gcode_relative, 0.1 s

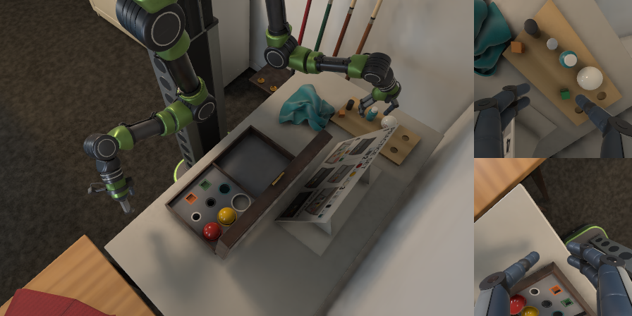R 122 -512 132, 0 0 -100, -87 50 0, 42, tips 0 -30 145, 12 29 146, -12 29 146. L 530 332 123, -1 -1 -100, 76 65 -1, 69, tips 0 43 145, 12 -43 146, -12 -43 147. Base. Camera 683 -572 1120, -35 36 -86, 74 67 -3

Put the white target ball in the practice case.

T1 G91 G1 X0.0 Y0.0 Z0.0 A0.0 B0.0 C0.0 S42.2
T2 G91 G1 X14.0 Y14.7 Z-2.1 A0.0 B0.0 C3.0 S69.6
